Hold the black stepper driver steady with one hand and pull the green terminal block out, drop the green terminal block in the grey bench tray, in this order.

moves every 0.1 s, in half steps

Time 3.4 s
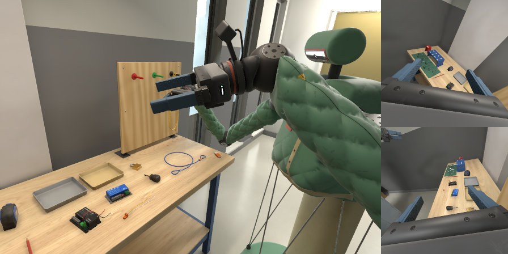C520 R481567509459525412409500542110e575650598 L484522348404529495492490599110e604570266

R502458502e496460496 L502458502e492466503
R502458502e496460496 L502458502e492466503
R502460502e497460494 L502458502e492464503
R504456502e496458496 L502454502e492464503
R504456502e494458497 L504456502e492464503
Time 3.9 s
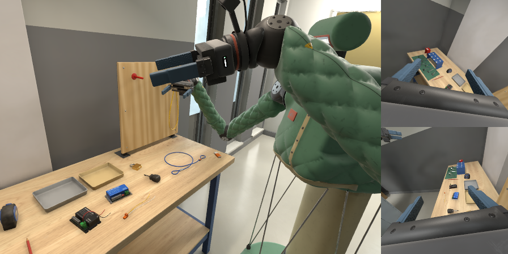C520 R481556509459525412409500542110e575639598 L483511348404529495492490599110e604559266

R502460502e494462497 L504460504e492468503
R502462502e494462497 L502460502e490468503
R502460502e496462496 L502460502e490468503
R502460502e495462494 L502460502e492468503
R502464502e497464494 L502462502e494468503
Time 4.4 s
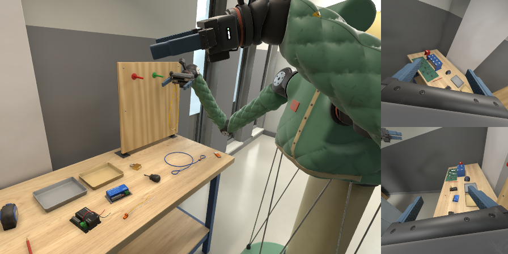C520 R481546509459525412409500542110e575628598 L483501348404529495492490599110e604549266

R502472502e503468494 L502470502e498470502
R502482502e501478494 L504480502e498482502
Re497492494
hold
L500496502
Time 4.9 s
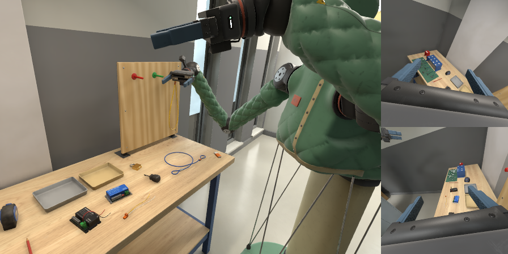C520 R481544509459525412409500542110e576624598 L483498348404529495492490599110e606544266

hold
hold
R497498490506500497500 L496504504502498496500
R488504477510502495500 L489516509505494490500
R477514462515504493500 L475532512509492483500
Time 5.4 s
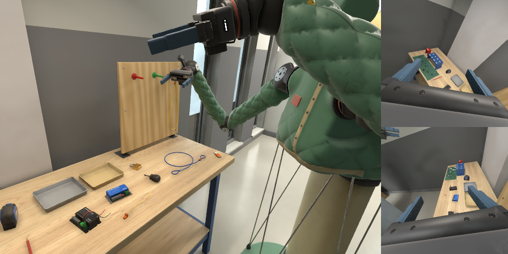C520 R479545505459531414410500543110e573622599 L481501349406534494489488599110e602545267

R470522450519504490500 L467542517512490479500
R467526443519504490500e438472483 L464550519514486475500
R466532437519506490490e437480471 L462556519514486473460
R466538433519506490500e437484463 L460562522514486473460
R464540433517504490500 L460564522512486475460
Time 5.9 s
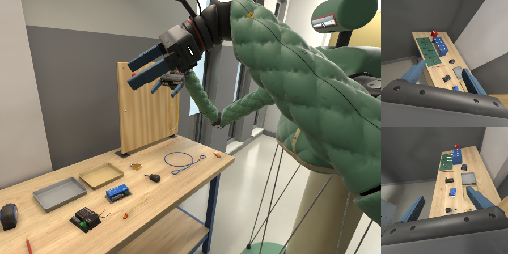C520 R469554488460549423412501547100e558615594 L470517354418557489473480594078e584550275

R464544431515504493500 L458566524512486475460
R464548433513504493500 L456568522514486475460
R464548435513504493500 L456570522514486475460
R464550435511504493500 L456574524512488477466
R464550435510502495500e463512439 L456574524512488477500
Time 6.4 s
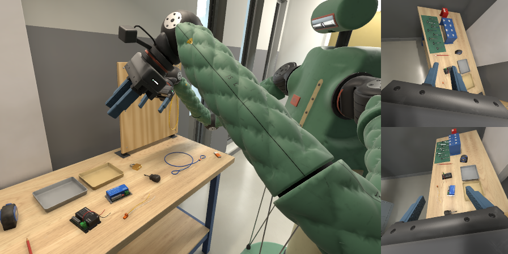C520 R458569470461561431413501550100e545613582 L457538360435575488457477587030e569556285

R466552437510502497500e468514436 L458574524512488477500
R466554437510502497500 L456576526512488479500
R466556437508502495500 L456576526510488479500
R467556439506502497500 L456578524510488479500
R467556439506502497500 L458576524510488479500
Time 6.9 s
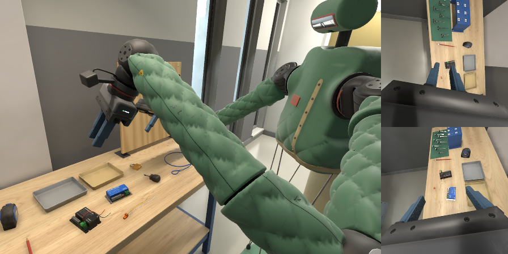C520 R448584452462567436414500551100e538616567 L444560366454588490443479579026e557564296

R467558439506502497500 L458578526512490479500
R469558442504502498500 L458578526512490479500
R469558442504502498500e485516437 L458582526510488481500
R467558443504502500500 L458580526510488481500
R469560442504502500500 L460580526510490481500
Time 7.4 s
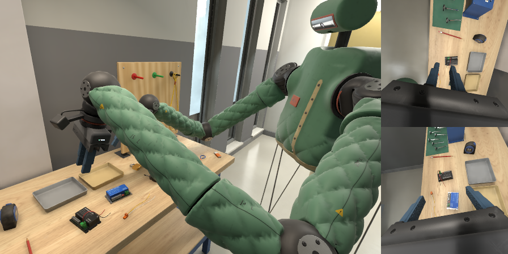C520 R438601435463571440415500552100e534620553 L432583372474596497431483570026e547572308

R469560442 L460580526510490481500
R469562442502500500500 L462584525510490481500
R469564444502500500500 L464584523510490481500
R469564444502502500500 L466584523508490481500
R469564444e492506430 L466586525508488481500
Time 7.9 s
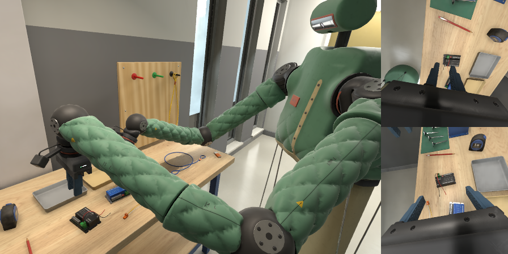C520 R429620419464573442415500553100e531621539 L421607378492600505422491562026e539579322

R469566446e494506432 L470586527510488481500
R469566448500500500500e492502434 L474586524510490481500
R474558456 L482578520509492483500
R479552462 L489572517507492485500
R484540473 L497554512505494492500
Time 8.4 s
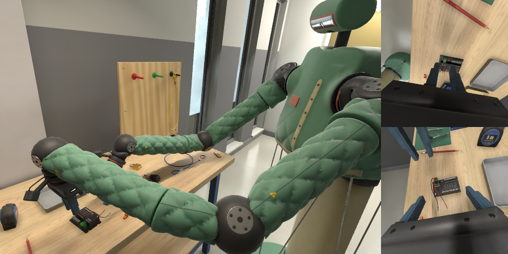C520 R421637406464573442415500553100e530623525 L415629383508599513416500555026e533585337

R490524483 L501534510504496496500
R497510492 L502514504
hold
hold
hold
R500496502
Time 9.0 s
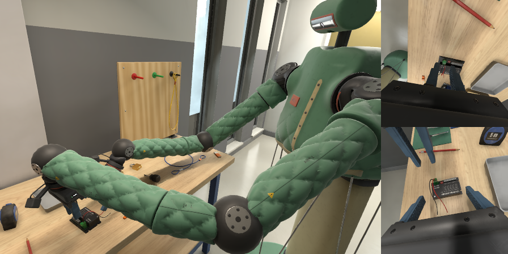C520 R420639404464573442415500553100e530623522 L415633384509599515416500554026e533586339

hold
L500496504
R502494502
L502494504
hold
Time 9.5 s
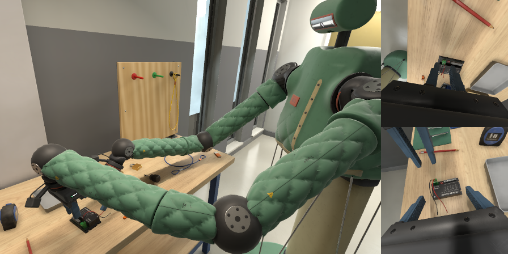C520 R420639404464573442415500553100e530623522 L415632384509599514416500554026e532586340

hold
hold
R498510496 L507512511
R491526491 L512530521
R488534483 L514544523
R486532477 L514548519
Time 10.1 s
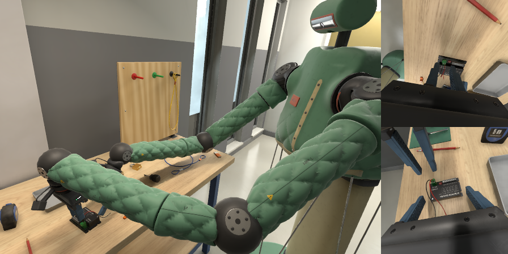C520 R418644402464573442415500553100e530623519 L417639387509599514416500554026e533590341

R488526479 L509542513
R491520485 L507532509500498500500
R497514490 L507522507
R499506494 L505514506
R500502498 L502504502
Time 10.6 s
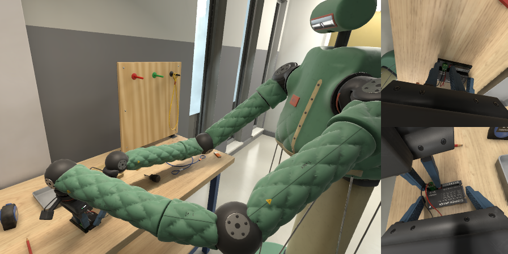C520 R415650397464573442415500553100e529622514 L418648389509598515415500553026e535593343

L502498502
hold
L502496502
hold
hold
R502496504
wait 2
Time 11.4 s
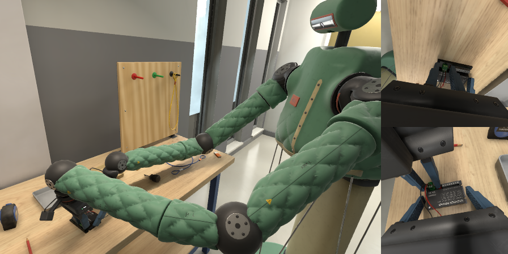C520 R415650397464573442415500553100e529622514 L418648389509599515415500553026e535594343

hold
R502496502500500500460
R502496502500500500460
R502496502500500500460
R502496502500500500490
R502500502500500500490
R502508500500500500490
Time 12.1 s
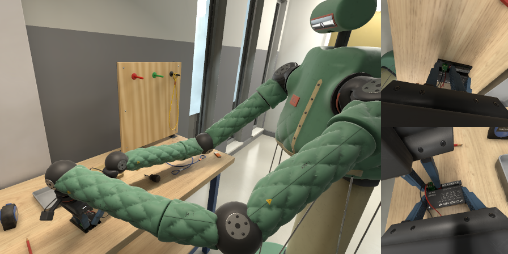C520 R415650397464573442415500553081e529622514 L418648389509599515415500553026e535594343

R502516500 L502496502500500500494
R500522498e502502474
R500526498 L500498502500500500474
hold
hold
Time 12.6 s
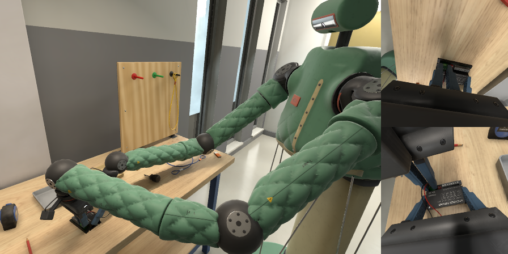C520 R415650397464573442415500553081e530622513 L418647389509599515415500553009e535593343

R500526500
L500498500
L500492500
L500488500
L500482500
L500474500
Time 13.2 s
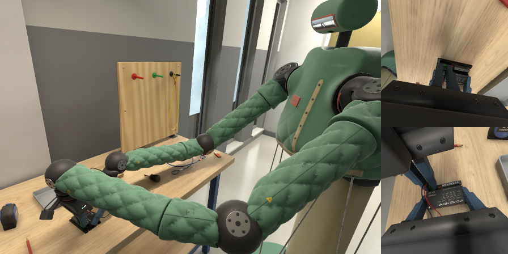C520 R415650397463573442415500553081e530622513 L418647389509598515415500553009e534593343

L502466500
L502466502
hold
R502526500 L502498502
hold
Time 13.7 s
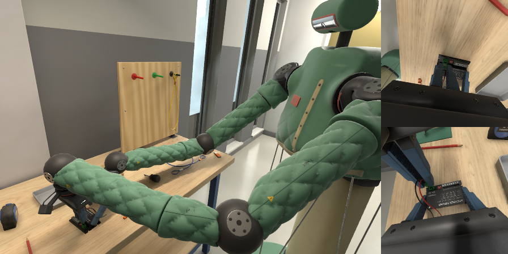C520 R415650397464573442415500553081e529622512 L418642389509599515415500553009e534592342

hold
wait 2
L502500502
R502526502
hold
hold
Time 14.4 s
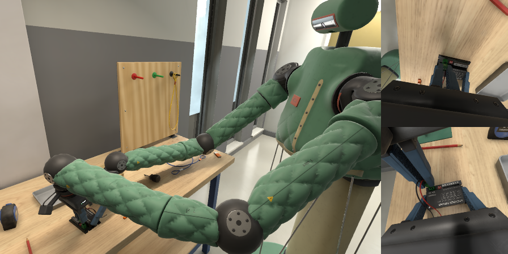C520 R415650397464573442415500553081e529622513 L418643389509598515415500553009e534592342

R502516502 L500478504
R504506504 L497460506
R504502504 L487450515500492500500
R504498504500500500519 L480450526500482500500
R504496504 L479458532500474500500
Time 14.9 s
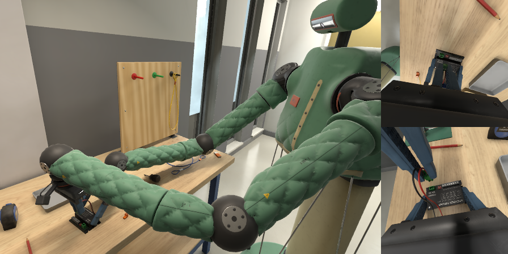C520 R415650397464573442415500553081e530622513 L415634391508598515412500547009e531589344

L481472532502468502500
R504496504 L480480528502464502500
R504492504 L478484526500462502500
R507484511 L478486528500464502500
R512474523 L478488528502464502500
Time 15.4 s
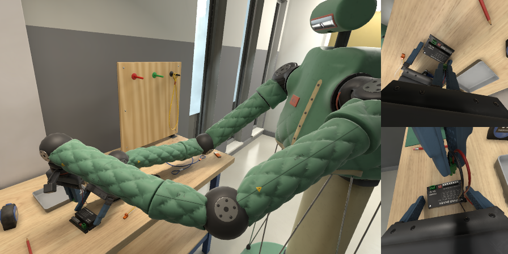C520 R416649398464573442415500553100e530622515 L408629399502598518401499516009e528588350

R520460540 L478490526502464500500
R525450552 L478492528502464500500
R524442566 L478492526500464502500
R522438572 L478492526500464502500
R521438577e502494552 L478494526502464502500
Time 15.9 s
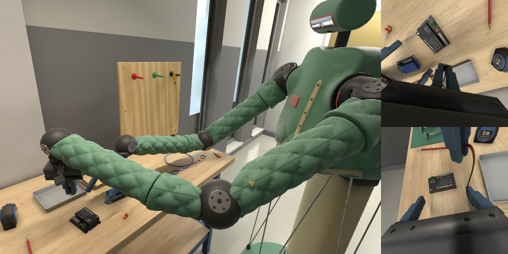C520 R421636413463573442415500553100e531623530 L402628406495598519402499482009e526588357

R519440577e504494550 L478496524502464502500
R519442577e502492552 L478498524502464500500
R517444577 L478498526500464500500
R514452569 L478500526500462502500
R510462551 L478502526502464502500
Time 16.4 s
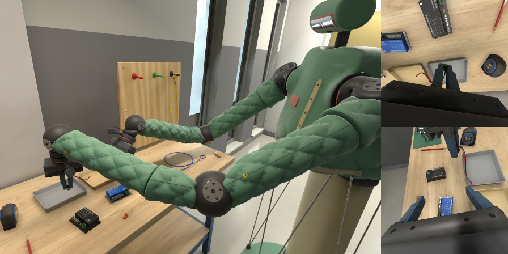C520 R426622433463573442415500553100e534622546 L395628412489598518413499450009e523587365

R506478528 L476508524502464502500
R503490508 L474510526502464500500
L472524528500468500500
L471538531500472502500
L478550526500482502500
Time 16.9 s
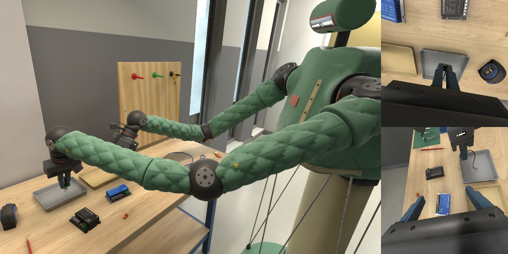C520 R426619437464573442415500553100e534621549 L387635420484598515433500426009e519585378

L487556517
L497550508
L502542500
L506530497
L506520497
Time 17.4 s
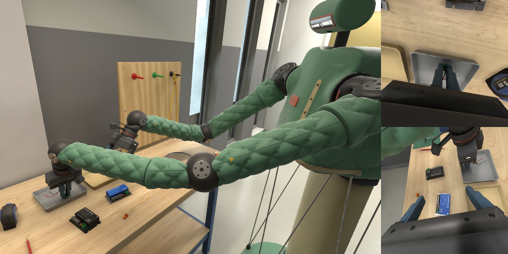C520 R426619437464573442415500553100e534621549 L385648423483598514435500424009e519585385

hold
hold
hold
L506496497
hold
hold
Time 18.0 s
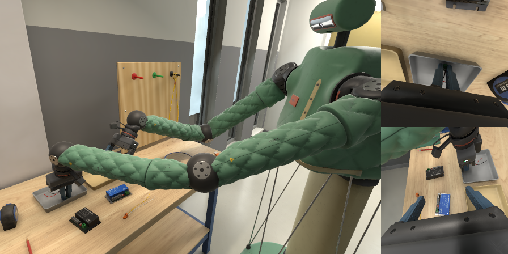C520 R426619437464573442415500553100e534621549 L385649423483598514435500424009e519585386

hold
R504498496
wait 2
R502496498
hold
L504494500500500500519
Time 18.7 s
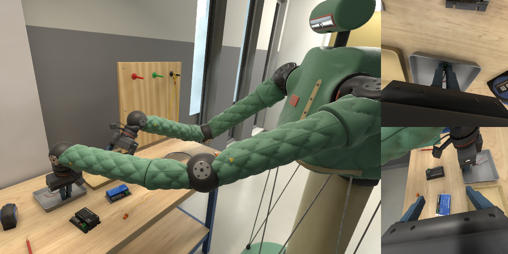C520 R426620436464573442415500553100e534621549 L385649423483598514435500424009e519585386

hold
hold
hold
L506490495
L506476495
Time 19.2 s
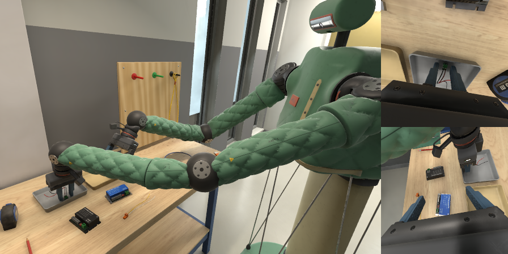C520 R426620436464573442415500553100e534621549 L385649423483598514435500424028e519585386

L508456495
L510434495e490470497
L511420493e487468489
L511416491e487468493
L511420493502500500500
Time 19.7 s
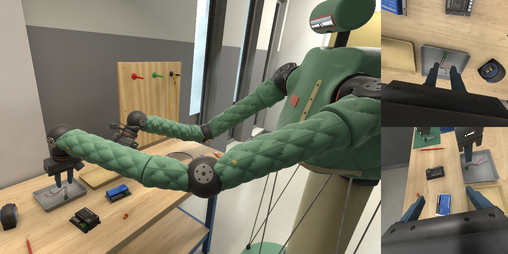C520 R426620436464573442415500553100e534621549 L387631421483597514435499424028e519584378

L509432493
L507450493
L506472497
hold
hold
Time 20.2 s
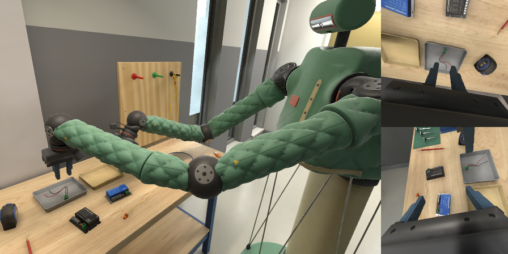C520 R426620436464573442415500553100e534621549 L387623420483597514435500424028e518582375

hold
hold
hold
L504494498
hold
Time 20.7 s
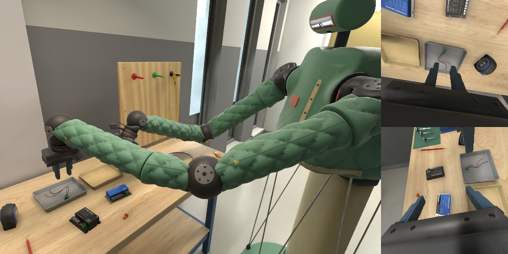C520 R426620436464573442415500553100e534621549 L387622420483597514435500424028e518582374

L504494498
hold
hold
hold
hold
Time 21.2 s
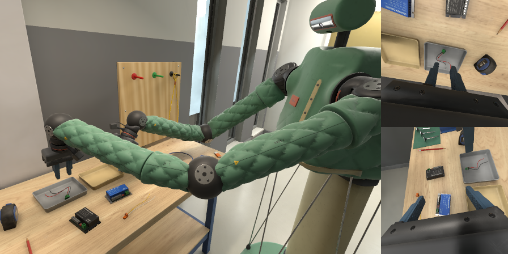C520 R426620436464573442415500553100e534621549 L388622420483597514435500424028e518582374

hold
hold
hold
hold
hold
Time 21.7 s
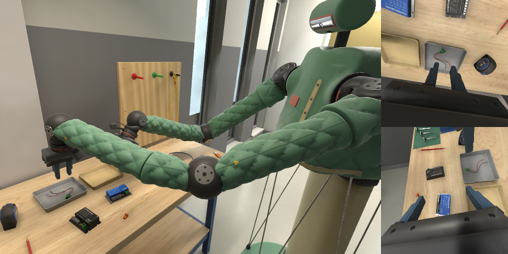C520 R426620436464573442415500553100e534621549 L388622420483597514435500424028e518582374

hold
hold
hold
hold
hold
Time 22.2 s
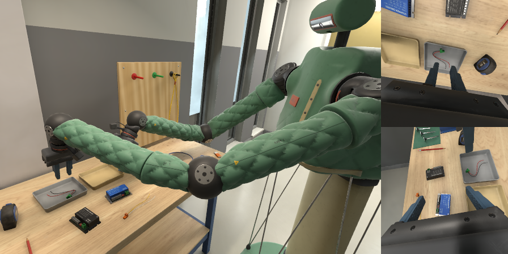C520 R426620436464573442415500553100e534621549 L388622420483597514435500424028e518582374

hold
hold
hold
hold
hold
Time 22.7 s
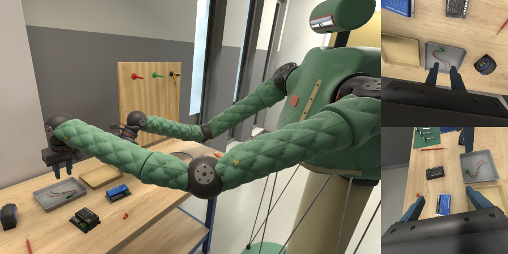C520 R426620436464573442415500553100e534621549 L388622420483597514435500424028e518582374

done
